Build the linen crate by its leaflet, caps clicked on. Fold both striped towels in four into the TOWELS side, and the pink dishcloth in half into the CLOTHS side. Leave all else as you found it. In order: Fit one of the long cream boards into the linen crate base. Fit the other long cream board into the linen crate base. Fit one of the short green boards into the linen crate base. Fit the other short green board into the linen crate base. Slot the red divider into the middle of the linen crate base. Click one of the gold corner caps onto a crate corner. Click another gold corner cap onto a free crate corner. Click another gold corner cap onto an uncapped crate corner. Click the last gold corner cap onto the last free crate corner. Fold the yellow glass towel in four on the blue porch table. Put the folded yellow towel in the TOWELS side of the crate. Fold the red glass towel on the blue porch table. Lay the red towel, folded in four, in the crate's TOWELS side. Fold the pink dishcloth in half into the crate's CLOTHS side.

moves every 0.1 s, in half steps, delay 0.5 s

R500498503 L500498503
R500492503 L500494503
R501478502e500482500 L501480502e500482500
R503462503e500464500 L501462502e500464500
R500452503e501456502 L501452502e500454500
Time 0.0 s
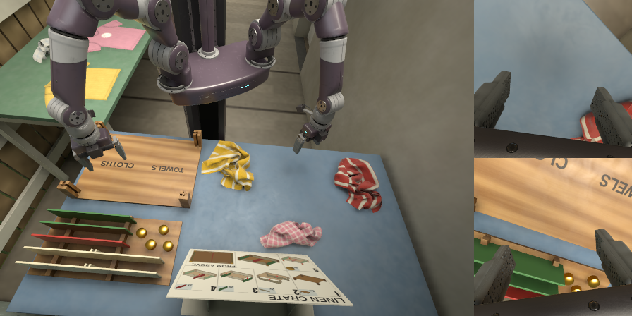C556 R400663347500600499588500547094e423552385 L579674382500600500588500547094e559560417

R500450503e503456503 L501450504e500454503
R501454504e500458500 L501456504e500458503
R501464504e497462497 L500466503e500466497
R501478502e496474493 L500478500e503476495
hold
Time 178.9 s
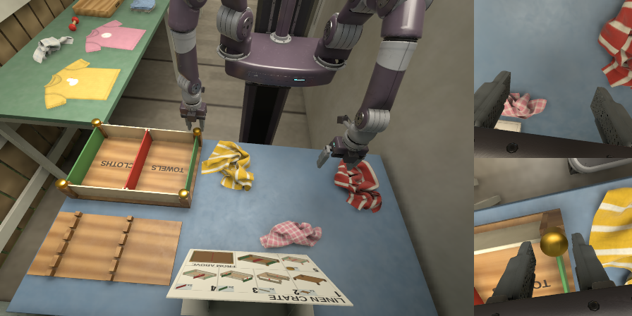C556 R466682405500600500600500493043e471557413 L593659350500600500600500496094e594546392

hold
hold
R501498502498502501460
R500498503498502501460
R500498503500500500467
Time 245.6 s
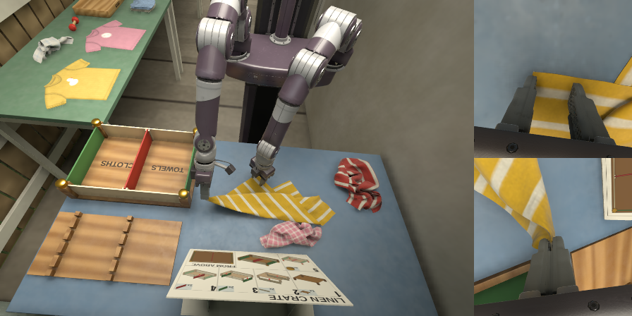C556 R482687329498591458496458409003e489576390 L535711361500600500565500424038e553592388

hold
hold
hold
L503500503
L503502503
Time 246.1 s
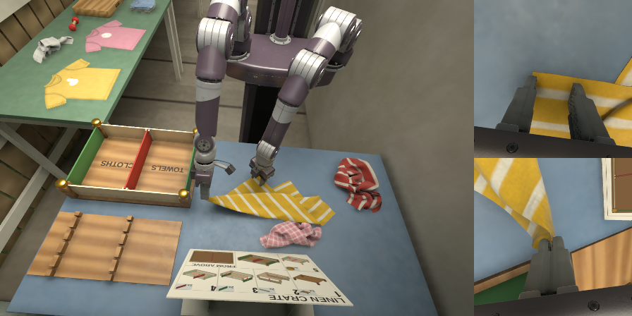C556 R482687329498591458496458409003e489576390 L535711361500600500565500424038e553592388

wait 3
L503502503500500500490
L503504503500500500490
L501504502500500500490
L503502503500500500490
L503502503500500500490
L503504503500500500491
L503504503500500500492
hold
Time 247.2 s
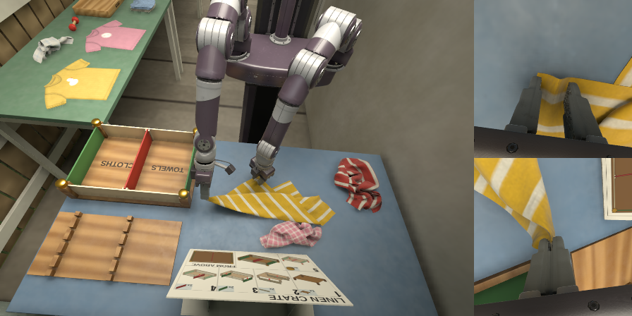C556 R482687329498591458496458409003e489576390 L535711361500600500565500424028e553592388

L503502503503500500495
hold
L503504503500500500500
hold
L503502503
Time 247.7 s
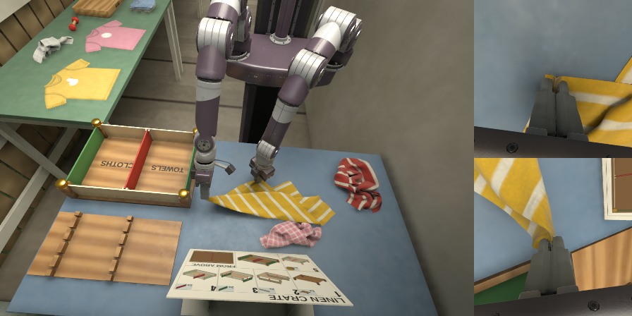C556 R482687329498591458496458409003e489576390 L535711361500600500565500424005e553592388

hold
L503504503
hold
hold
hold
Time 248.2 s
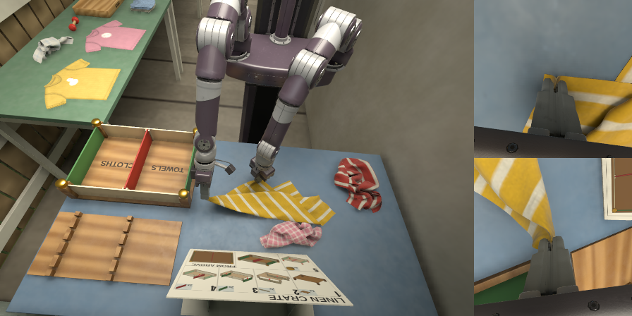C556 R482687329498591458496458409003e489576390 L535711361500600500565500424002e553592388

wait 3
Re500502503
R501498504
Re501502502 L503502503
R503492503503500500500e500496500 L510490502500504500500
R502486506508500501500 L518472503500508500500
R504480510511500501500 L524452503500512500500
R506476513513500499500 L530438501500514500500
R506472513513500499500 L533430501500516500500
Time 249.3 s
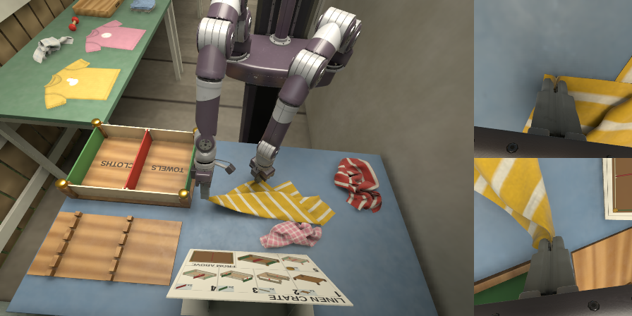C556 R482687329498591458496458409003e489577391 L535711361500600500565500424002e553592388

R507474517514500501500 L530430501502516499500
R507476520516500500500 L530430501502516499500
R507476520516500500500 L531430502500518497500
R507470520511502501500 L530434503499516498500
R510466520508502501500 L527436503500514500500
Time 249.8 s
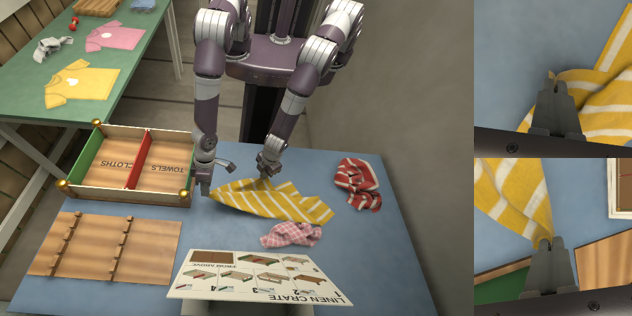C556 R482681331499595468496467406003e489566383 L541698361499600500555500417002e558578388

R513462523508500501500 L525444504502512499500
R514456522506500500500 L525450507502512499500
R515456527506500500500 L524454509500512500500
R517456528506500500500 L524454509500512500500
R515458529504500499500 L524454509502510499500
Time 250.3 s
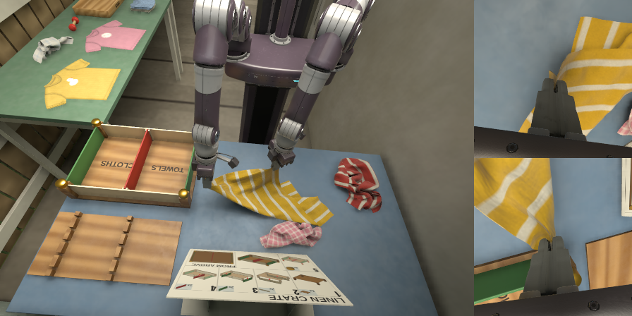C556 R485675337499598479495479402003e490558383 L549679361500600499542500409002e565561392

R515458529504500499500 L524454509502510499500
R515458529506500500500 L522456510500510500500
R515456529506500500500 L522456510500510500500
R517458528504500499500 L522456510500512500500
R517458528504500499500 L524454509500512500500
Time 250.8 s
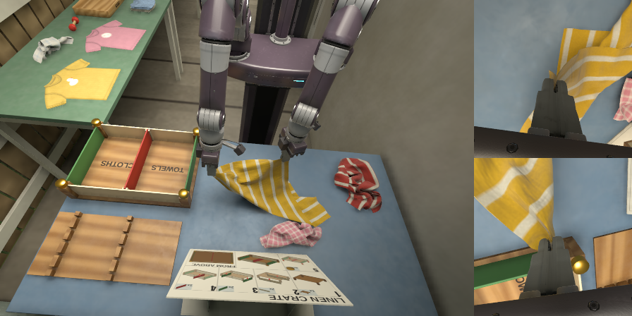C556 R489663344499599484495484401003e493547389 L555666363500600500532500405002e571550397

R515458529506500500500 L524454509502510499500
R515458529506500500500 L522456510502510499500
R518458530506500500500 L521456508500512500500
R518458530504500499500 L521454508500512500500
R516456531504500499500 L522454510502510499500
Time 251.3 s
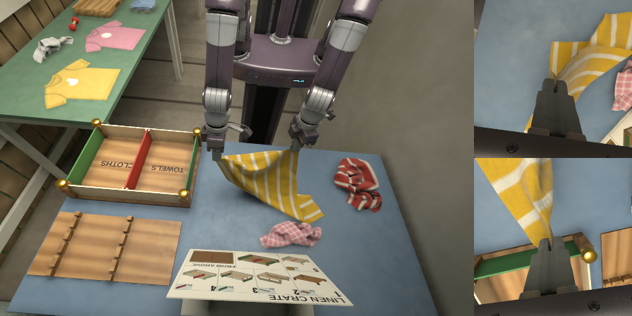C556 R493652352499599488495488401003e496537397 L561654365499600500522500403002e577540403

R516456531506500500500 L521456508500510500500
R516458531507500499500 L521456508500510500500
R518458530 L521456508500510497500
R518458530506500500500 L518454508500512497500
R518458530506500500500 L518454508500512500500
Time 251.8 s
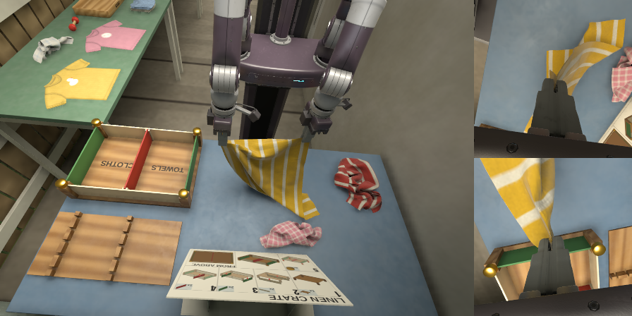C556 R497640360500600492495492400003e499529407 L567642367500600500512500401002e582532411

R516460531504500499500 L521456508500510500500
R518460530504500499500 L519456510500510500500
R515466524506500500500 L515464508500508500500
R509478516 L510476505500506500500
R504488507 L504488502
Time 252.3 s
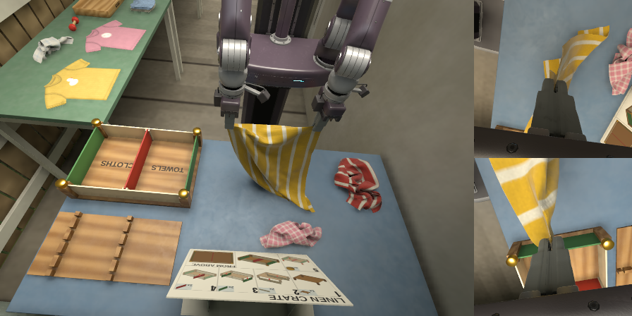C556 R502629368500600497495497400003e501522418 L572629369500600500502500400002e587526419

R501496504 L501496502
hold
hold
hold
hold
